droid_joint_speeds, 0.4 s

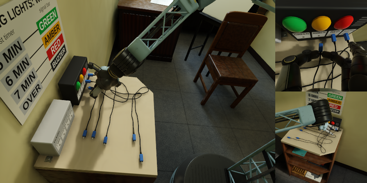R joints 43 79 46 92 50 -33 -10, 897 -154 47, 58 -9 -81, -1 -99 10, 5, tips 0 -17 159, 30 94 176, 0 12 161, -30 99 175. Torso joints 656. Camera 625 364 628, 7 -70 -71, -97 -21 11

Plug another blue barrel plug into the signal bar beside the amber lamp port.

[-0.01, -0.02, -0.08, -0.08, 0.09, 0.30, -0.22, 1.00, 0.000, 0.003, 0.001, 0.000, 0.000, 0.000, 0.000, 0.000, 0.000, 0.000, -0.008, 0.004, 0.000]
